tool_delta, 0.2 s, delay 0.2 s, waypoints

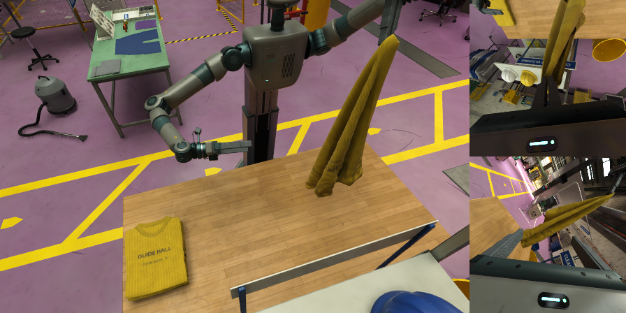R 19 753 707, 99 3 11, 9 -82 -57, 128. L 412 340 713, -17 76 -63, 90 37 21, 5. Base. Camera 1248, -3 75 66, 100 4 0

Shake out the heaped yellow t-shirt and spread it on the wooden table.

R501499510495493527500 L489495516500511466495 B501500500
